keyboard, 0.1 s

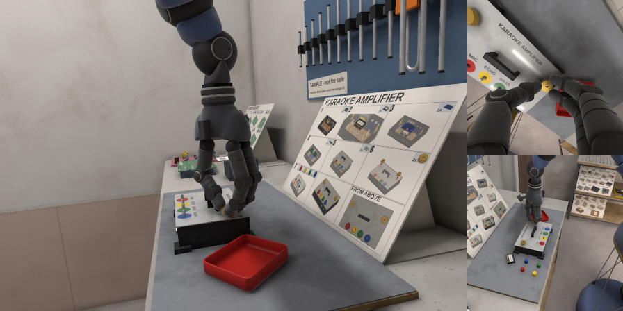R -26 166 512, 0 100 0, 79 0 -61, 12, tips 0 -18 176, 15 17 178, -15 17 177. Base. Camera 252, -1 16 99, 100 7 0

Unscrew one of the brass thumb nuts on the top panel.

> a1 r1 q10 x12 thumb 0 -3 1 index 0 4 1 middle 0 2 1
